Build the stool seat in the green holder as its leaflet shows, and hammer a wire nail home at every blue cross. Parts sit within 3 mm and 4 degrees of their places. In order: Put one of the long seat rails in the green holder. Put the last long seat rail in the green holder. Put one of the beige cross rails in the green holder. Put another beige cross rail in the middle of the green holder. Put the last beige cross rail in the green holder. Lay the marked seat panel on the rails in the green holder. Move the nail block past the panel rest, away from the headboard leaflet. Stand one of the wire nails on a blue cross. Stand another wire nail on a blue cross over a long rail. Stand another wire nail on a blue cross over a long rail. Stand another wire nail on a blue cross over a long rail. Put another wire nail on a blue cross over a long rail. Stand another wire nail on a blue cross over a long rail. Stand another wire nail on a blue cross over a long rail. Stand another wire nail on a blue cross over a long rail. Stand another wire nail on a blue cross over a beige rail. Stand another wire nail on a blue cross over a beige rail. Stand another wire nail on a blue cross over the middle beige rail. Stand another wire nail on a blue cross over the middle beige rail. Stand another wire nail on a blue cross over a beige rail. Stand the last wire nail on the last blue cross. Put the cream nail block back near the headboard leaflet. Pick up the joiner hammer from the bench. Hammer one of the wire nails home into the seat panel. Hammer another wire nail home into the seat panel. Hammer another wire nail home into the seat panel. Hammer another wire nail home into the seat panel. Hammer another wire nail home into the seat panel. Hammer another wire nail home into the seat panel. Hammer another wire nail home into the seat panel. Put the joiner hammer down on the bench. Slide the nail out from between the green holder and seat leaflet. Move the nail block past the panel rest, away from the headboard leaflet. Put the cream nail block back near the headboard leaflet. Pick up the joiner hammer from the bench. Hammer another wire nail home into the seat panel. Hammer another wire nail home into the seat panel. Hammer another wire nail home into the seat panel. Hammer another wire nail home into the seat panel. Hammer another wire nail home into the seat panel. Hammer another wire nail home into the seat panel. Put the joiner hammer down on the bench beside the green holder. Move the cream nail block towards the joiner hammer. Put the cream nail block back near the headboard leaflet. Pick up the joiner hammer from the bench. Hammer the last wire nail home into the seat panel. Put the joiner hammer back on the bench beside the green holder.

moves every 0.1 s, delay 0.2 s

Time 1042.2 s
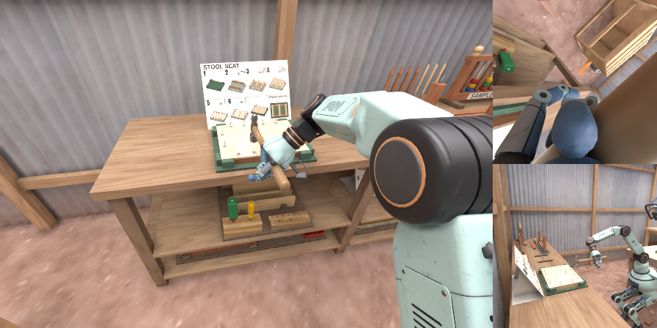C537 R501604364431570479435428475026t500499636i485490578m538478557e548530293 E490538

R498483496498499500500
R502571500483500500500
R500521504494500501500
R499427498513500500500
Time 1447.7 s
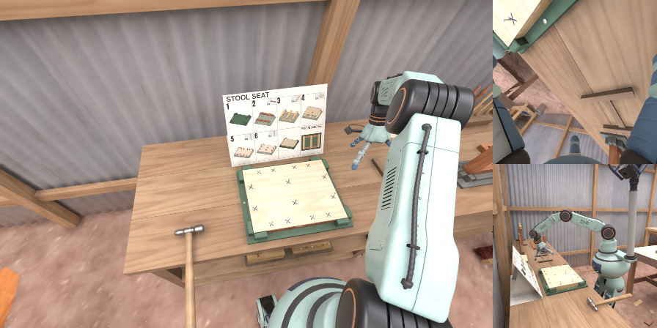C554 R616660374506592462578519560142t500391627i596555629m405555629e582563330 E490554

R501491493506500501500
R500496497
hold
hold
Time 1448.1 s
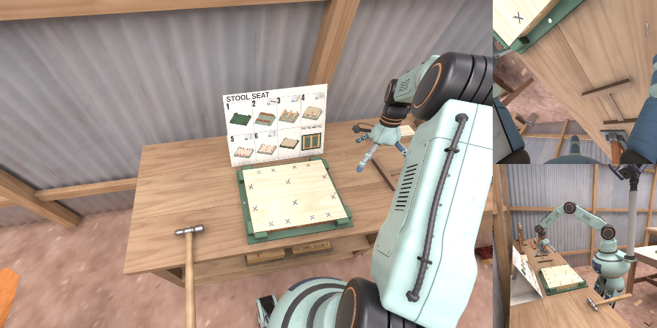C554 R616654371505596474577513562142t500391627i596555628m405555629e582547322 E490554

R500500500
Rt500501500i499500500
Rt500505505i495498505m504498504
Rt500514512i487493511m513493511
Rt500519514i481489514m520489515
Rt500519513i480488514m521488514
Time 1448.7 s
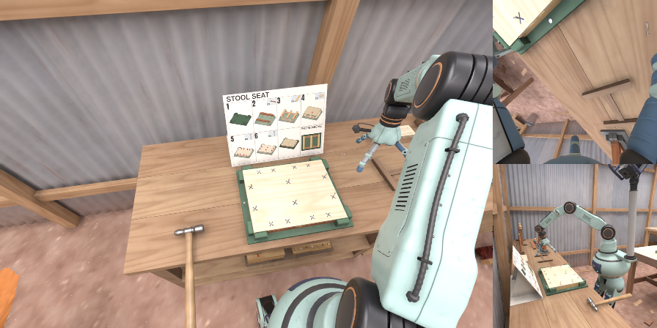C554 R616654371505596473577513562142t500392628i594554630m405555629e582547321 E490554

Rt500515509
hold
hold
Rt500502501
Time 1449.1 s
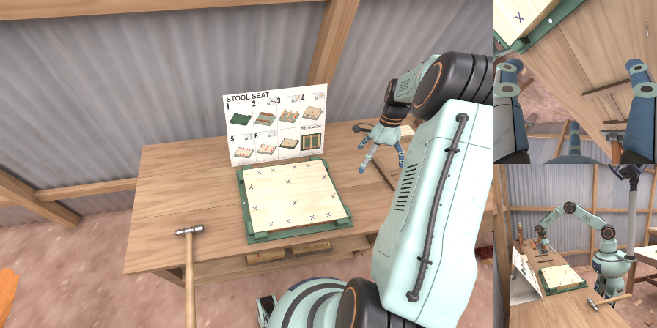C554 R616654371505596473577513562142t500413644i574543645m426543645e582547321 E490554

R500497500501501500500t500509500i492495500m508495500
R499490502501504500500t500512500i489494500m511494500
R498486506501508500500t500511500m510494500
R497491511502516500500t500508500i491495500m510494500
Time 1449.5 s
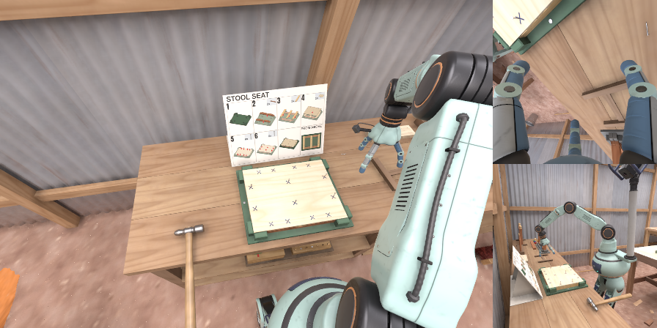C554 R616654371505596474578513562142t500420647i570540647m431540647e582546321 E490554

R495497516503524500500t500506500i491495500m509495500
R494500519503528499500t500505500i496498500m504498500
R494500521504531499500t500505500i497498500m503498500
R493501521504532499500t500500501i494496500m507496500
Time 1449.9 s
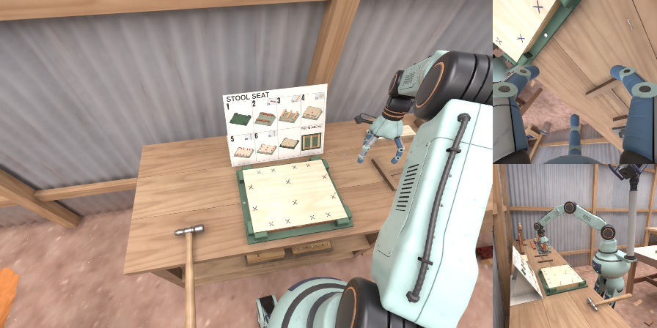C554 R614650375499597476590511542115t500433647i557533647m444532647e582547321 E490554

R493500521504532498500t500496500i499500500m501500500
R492500521504532498500t500502500i499499500m500500499
R492500522504532498500t500510500i489494500m509494500
R493500521503532497500t500502499i500500499m499500500
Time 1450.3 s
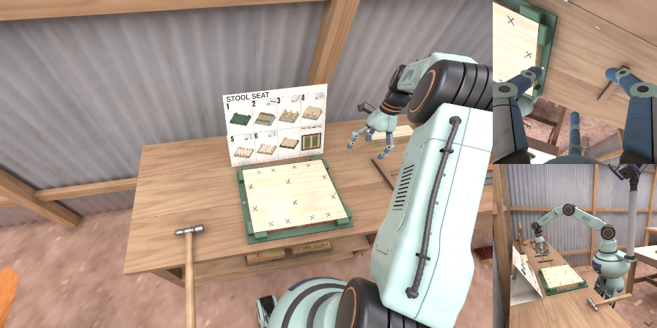C554 R611650385491598484600508496106t500435648i552530647m450529647e583551324 E490554

R493500521503532496500t500501499
R492500521503532496500i506503500
R492500521502532496500
R492500522501532496500
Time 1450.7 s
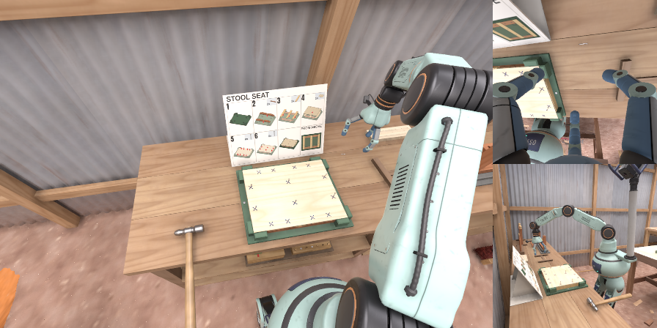C554 R608650394490599493586505450101t500439647i549529646m450528647e582553325 E490554

R492500522501532496500
R492501521501531496500
R493506521500530496500
R494519517500524497500
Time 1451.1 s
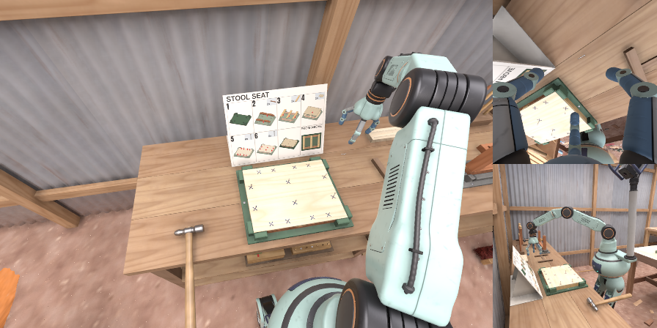C554 R604650404494600499553502415105t500440646i553530647m448530647e579557328 E490554

R496529511500517497500
R498527506501509498500
R499519502
R500509500
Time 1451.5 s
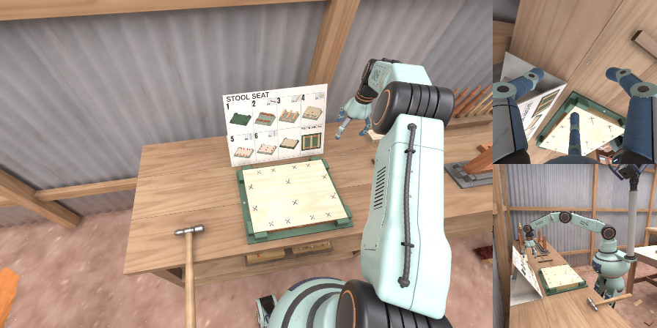C554 R602657411499600500519500402105t500440646i553530647m448530647e577567333 E490554

R500503500
hold
hold
hold
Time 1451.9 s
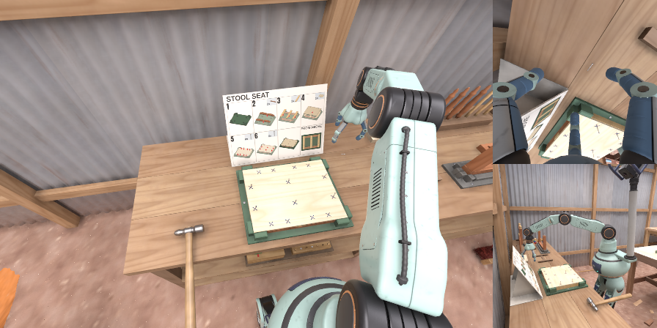C554 R601662412500600501517501401105t500440646i553530647m448530647e577569334 E490554

B500497500
B501493500
B501489500
B501485500
B501481500
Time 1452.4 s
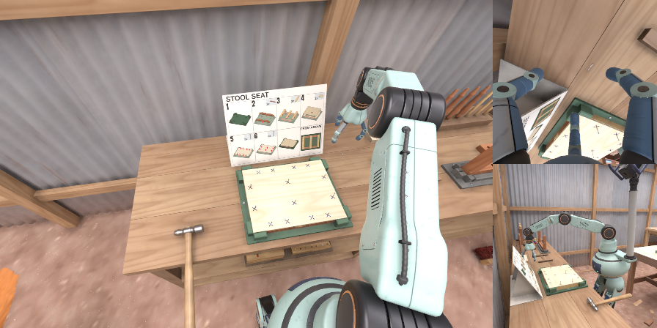C554 R602662412500600501517501401105t500440646i553530647m448530647e578569334 E490554

B502477500
B502474500
B502471499
B503469499
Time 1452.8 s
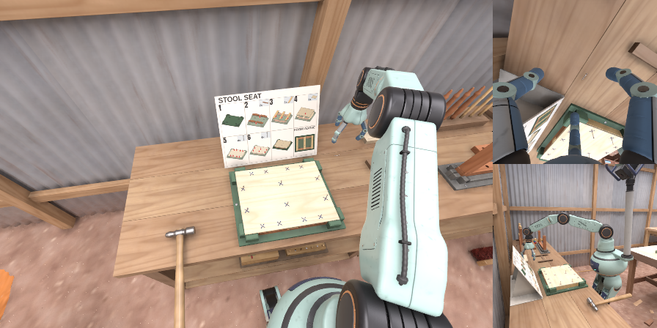C554 R602662412500600501517501401105t500440646i553530647m448530647e577569334 E490554

B503467500
B503465500
B503464500
B503463500
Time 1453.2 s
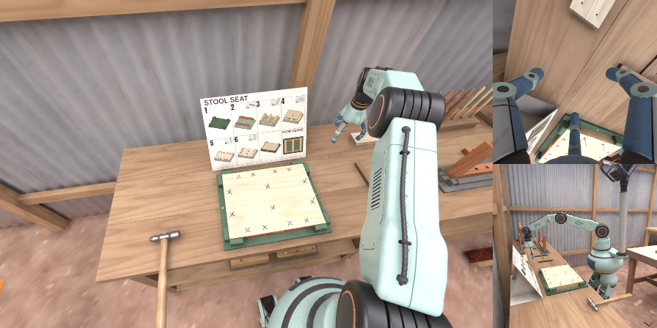C554 R601662412500600501517501401105t500440646i553530647m448530647e577569334 E490554

B503463500
B503463499
B503463499
B502464500
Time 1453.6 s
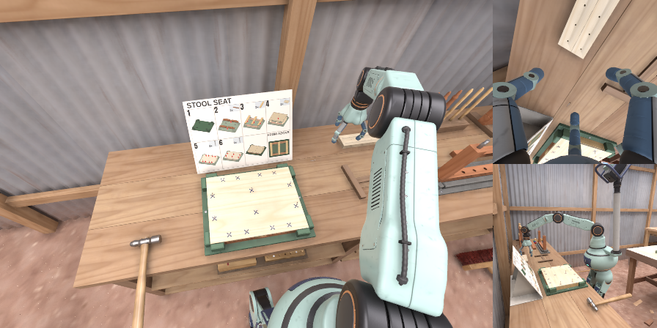C554 R601662412500600501517501401105t500440646i553530647m448530647e577569334 E490554

B502465500
B503468500
B503470500
B502473500
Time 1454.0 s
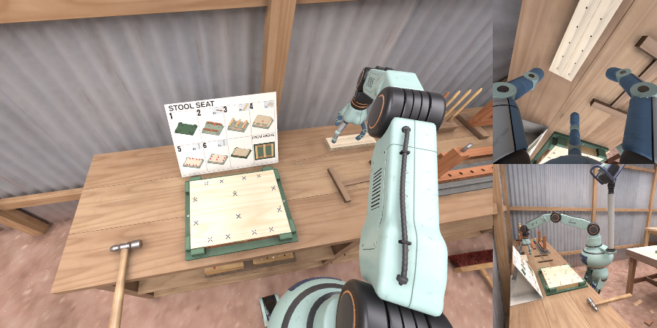C554 R601663412500600501517501401105t500440646i553530647m448530647e577569334 E490554

B502476499
B502480499
B501483500
B501487500
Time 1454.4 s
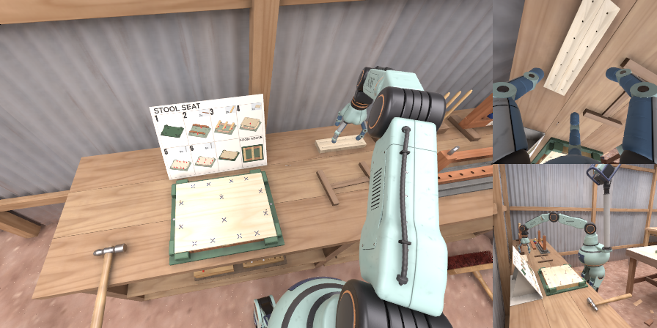C554 R601663412499600501517501401105t500440646i553530647m448530647e577569334 E490554

B501491500
hold
hold
hold
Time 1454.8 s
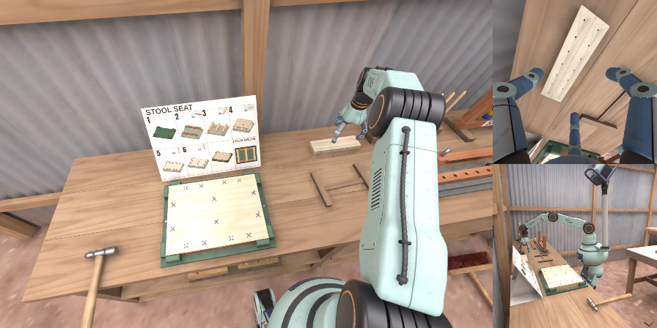C554 R601663412499600501517501401105t500440646i553530647m448530647e577569334 E490554

hold
hold
R502510501
R502519502499500500500
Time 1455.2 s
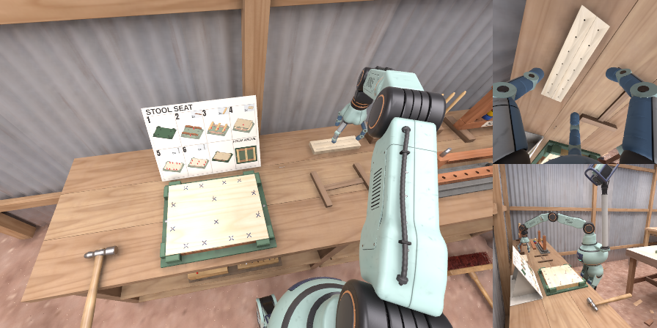C554 R601662412500600501517501401105t500440646i553530647m448530647e577569334 E490554

R502522501
R501520501
R500512500
hold
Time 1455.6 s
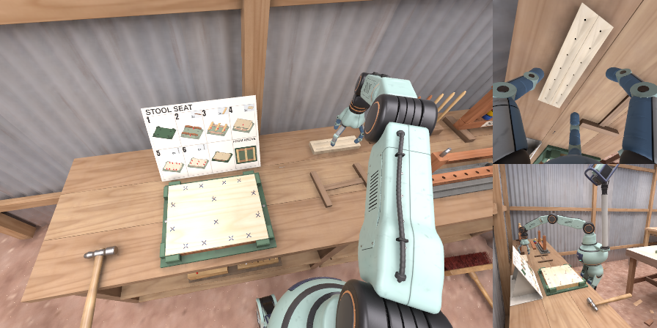C554 R602669412499600500517500401105t500440646i553530647m448530647e578575335 E490554

hold
hold
hold
R500508500
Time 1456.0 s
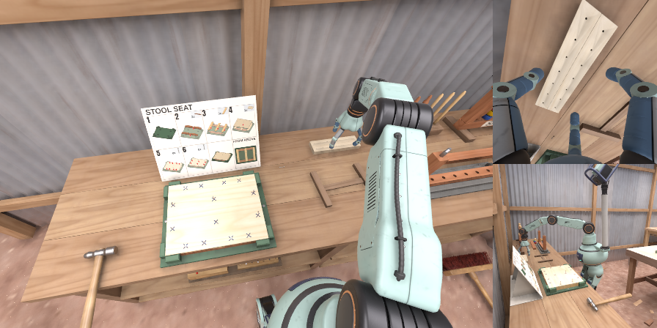C554 R602672412500600500517500401105t500440646i553530647m448530647e578577335 E490554

R500515500
R500518501
R501516501
R500516500
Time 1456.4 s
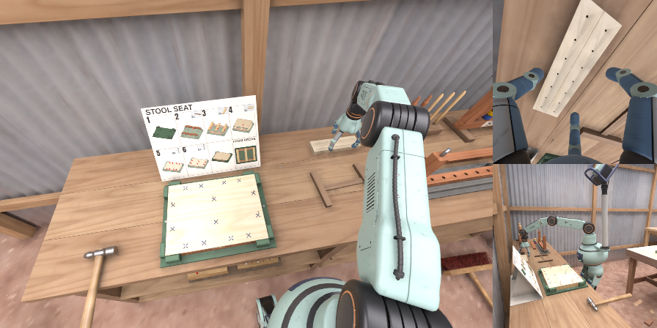C554 R602675412500600500517500401105t500440646i553530647m448530647e578579336 E490554

R500516499
R500514500
R500513500
R500508500
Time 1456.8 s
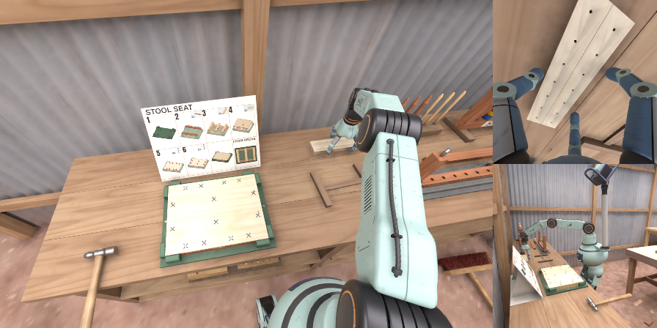C554 R602683412500600500517500401105t500440646i553530647m448530647e578585336 E490554

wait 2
Rt500508500i495498500m504498500
Ri491495500
Ri496498500m504498500
Rt500497500i496498500m504498500
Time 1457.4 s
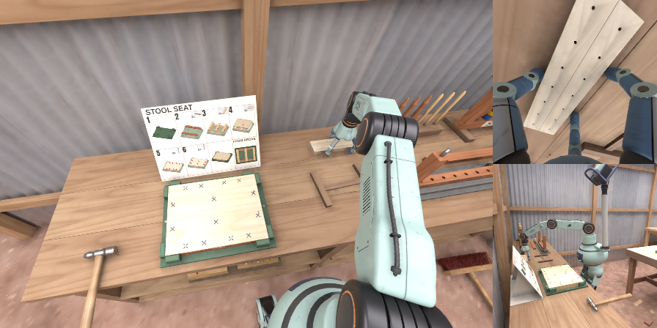C554 R602686412500600500517500401103t500441646i552530647m448530647e579587337 E490554

Ri498499500m504498500
Rt500497500i499499500m501499500
Rt500507500i491495499m508495499
Rt500516499i482490497m517490498
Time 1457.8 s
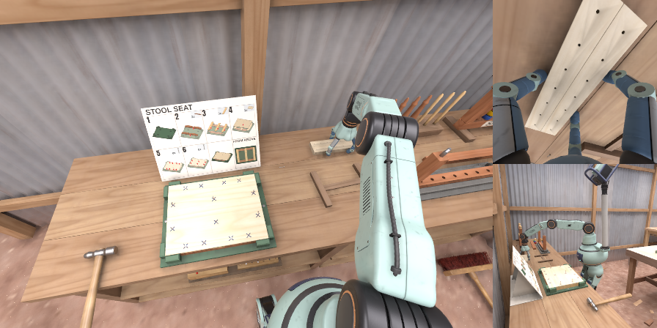C554 R602686412500600500517500401093t500442646i546526647m454527647e579587337 E490554

Rt500523497i473484493m527485494
Rt500502500i505502501m496502501
Rt500502500i513503501m488503501
Ri517505502m483505502
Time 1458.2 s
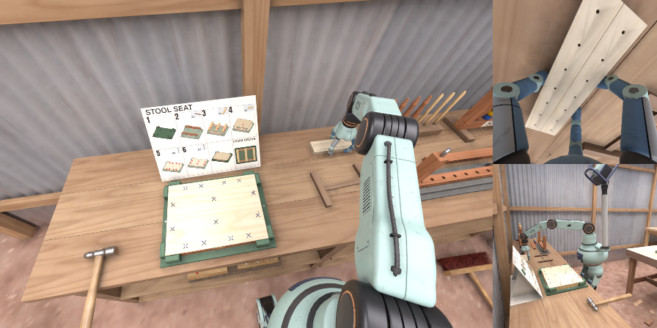C554 R602686412500600500517500401070t500448646i531522645m469522645e579587337 E490554

Rt500503500i513503500m488503500
Rt500503501i508502500
Rt500501500i498498500m502498499
Ri496498500m504498500
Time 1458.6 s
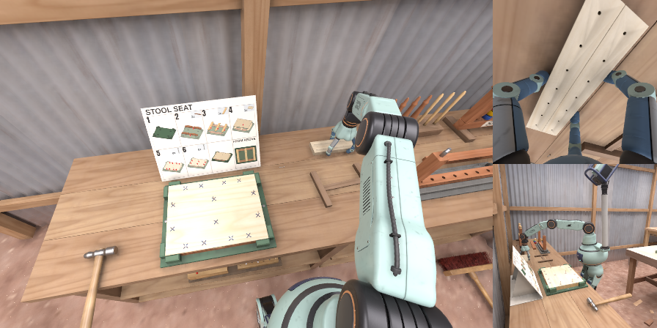C554 R602686412500600500517500401092t500448646i548527647m452527647e579587337 E490554

hold
Ri496498500m500501500
Rt500505500i495497500m505497500
Rt500513499i485491498m515491498
Rt500521497i476486495m525485495
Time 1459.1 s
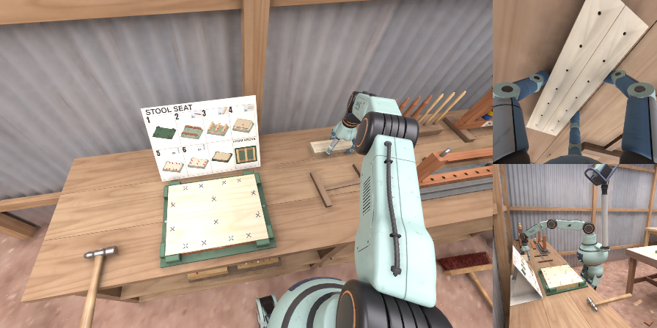C554 R602686412500600500517500401089t500448647i545526647m454527647e579587337 E490554

Rt500522496i477485495m523485495
Ri485486496m514486496
Rt500517497i500489499m500489499
Rt500512499i502497501m498497501
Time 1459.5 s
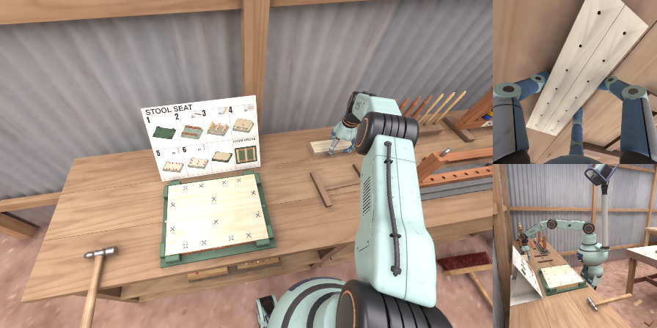C554 R602686412500600500517500401068t500450647i530524645m470524645e579587337 E490554

Rt500504500i502497500m499498500
Rt500501500i500493501m495496501
hold
Rt500504500i501493501m499493501
Rt500514499i492490498m512489497
Rt500523497i483486493m522485492
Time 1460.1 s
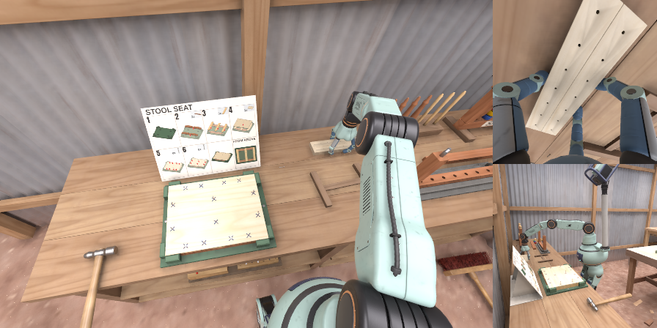C554 R602686412500600500517500401071t500447647i530523646m468524646e579587337 E490554

Rt500526495i479484491m524484490
Rt500527495m517485492
Rt500525496i489485494m509485495
Ri495484496m503484497
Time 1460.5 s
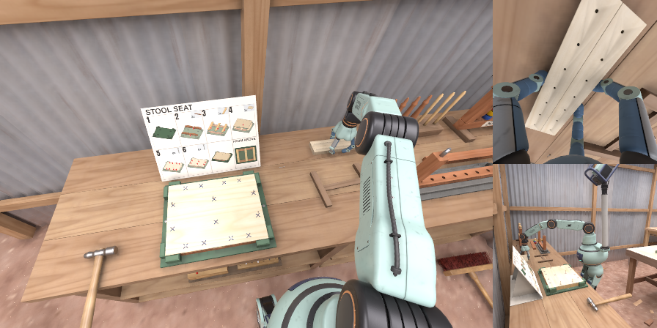C554 R602686412500600500517500401060t500447647i523521644m479521644e579587337 E490554

Ri497483497m502484498
Ri497482497m502483498
R500499500i491484494m509484495
R500491500
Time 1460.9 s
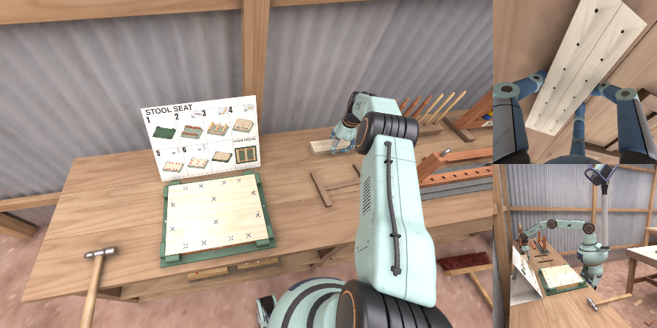C554 R602686412500600500517500401056t500447647i518521643m482521643e579587337 E490554

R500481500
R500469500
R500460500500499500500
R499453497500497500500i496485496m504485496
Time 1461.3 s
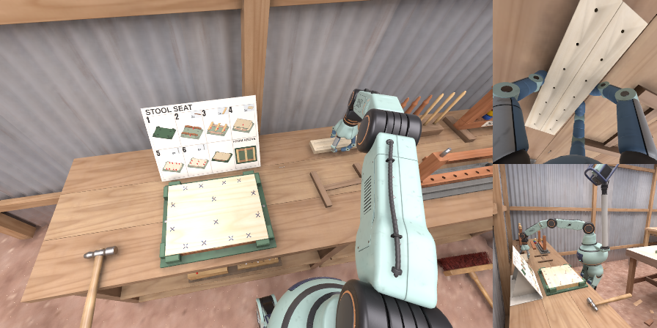C554 R602682412500600500517500401056t500447647i518521643m483521643e578584336 E490554

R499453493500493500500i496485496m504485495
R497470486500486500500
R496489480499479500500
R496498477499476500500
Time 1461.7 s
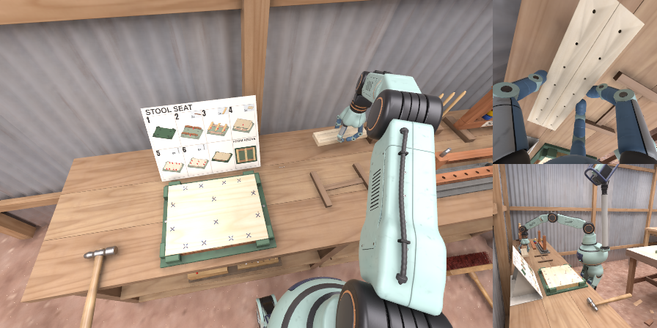C554 R602663411500600500522501403052t500446647i514520642m486520642e577569333 E490554

R496499477500476500500
R495499477500476500500
R495499477499476500500
R495499476499476500500
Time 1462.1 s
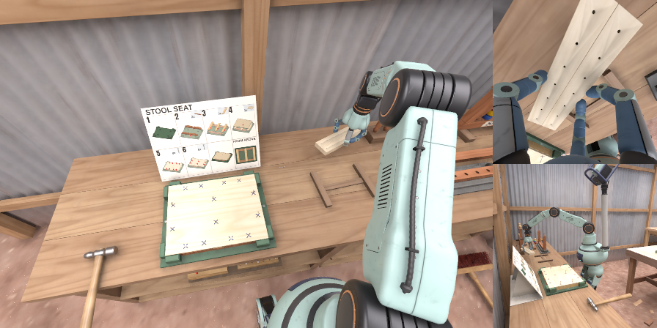C554 R600661403500600500550500413052t500446647i514520642m487520642e576556329 E490554

R496499476500476500500
R496499477500476501500
R495500477499476501500
R495500477499476500500
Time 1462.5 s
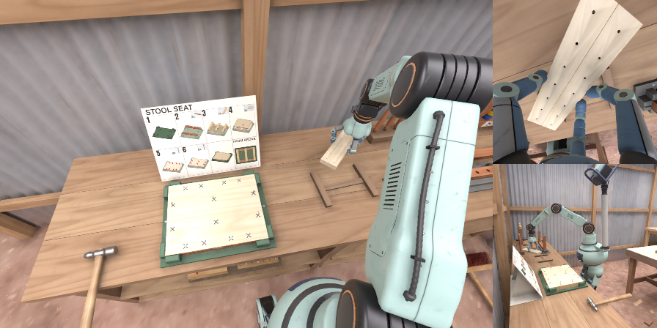C554 R598661391501600500581500441052t500446647i514520642m487520642e575547324 E490554

R495499477500476500500
R495499477500476500500
R495499477500476500500
R495499477500475501500
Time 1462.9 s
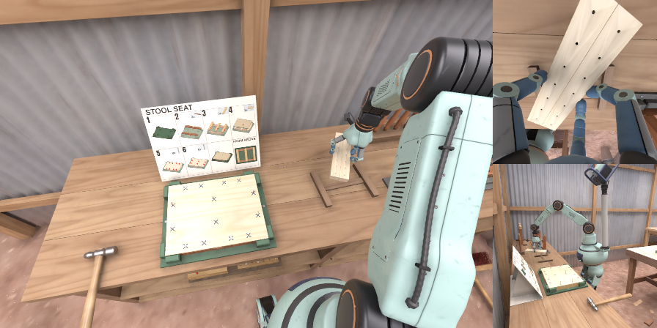C554 R596661381500600500597500474052t500446647i514520642m487520642e573540320 E490554

R495499476499475501500
R496500477499476500500
R496500477500476500500
R495499477500476500500
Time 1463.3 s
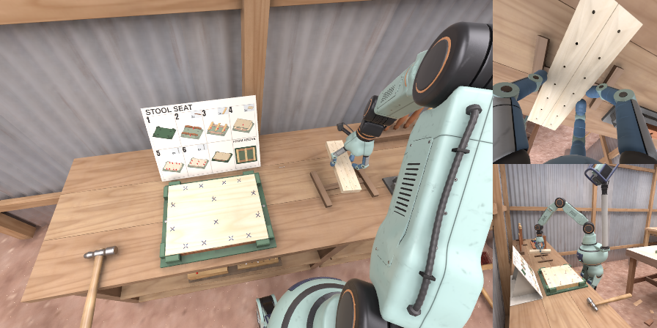C554 R594661371500600500599500511052t500446647i514520642m487520642e572534315 E490554

R495499477499476500500
R496499477499476500500
R496500476500476501500
R495499476500476501500
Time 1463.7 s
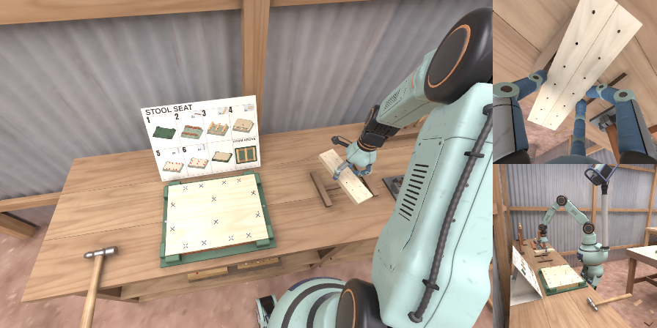C554 R592661361501600500588499547052t500446647i514520642m487520642e571529311 E490554

R495499477499476500500
R495499478499476500500
R495500477499476500500
R495500477500476500500
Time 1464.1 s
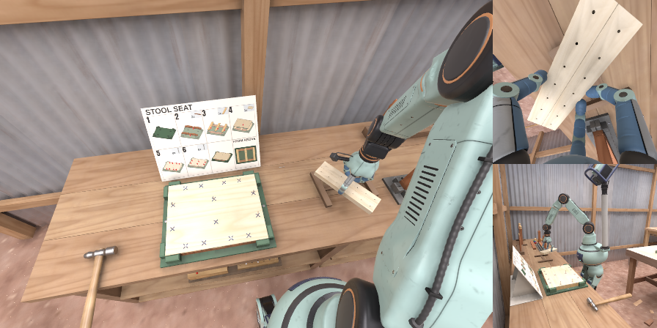C554 R590661350500600500566499576052t500446647i514520642m487520642e571525307 E490554

R495499476500476500500
R496499476499476500500
R496500477499476500500
R495500478499476501500
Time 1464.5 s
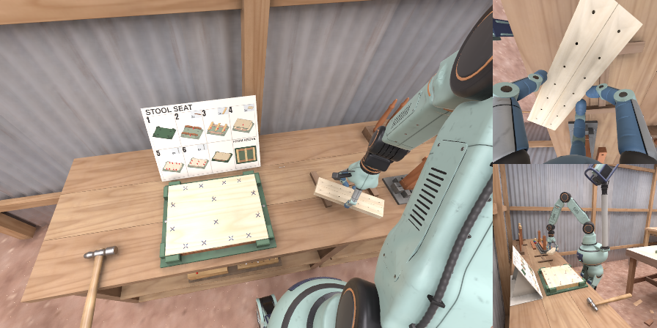C554 R588661340501600501534499594052t500446647i514520642m487520642e570522302 E490554

R495502478500476501500
R496515480500480500500
R497527484499484500500
R498528492499491500500
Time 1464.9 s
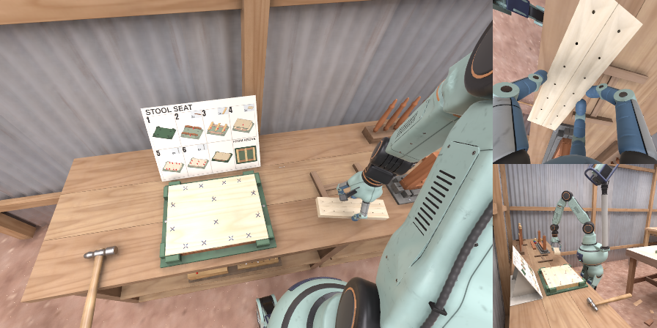C554 R587661330500600500498500600052t500446647i514520642m487520642e569519299 E490554

R500521498
R500511499
R500503499500500500500
hold
